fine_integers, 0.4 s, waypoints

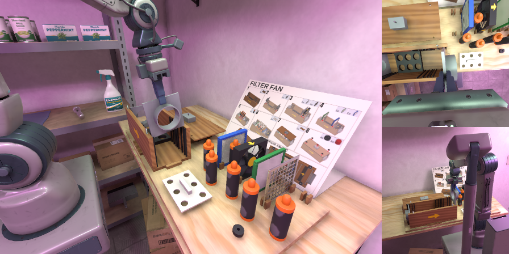R 406 42 265, 13 0 -99, -3 -100 0, 5. Base. Camera 210 -458 416, 46 78 -42, 85 -53 -4
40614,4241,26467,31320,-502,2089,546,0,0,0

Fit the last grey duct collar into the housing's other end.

41916,4157,24260,31388,-511,216,46,-5,0,-1
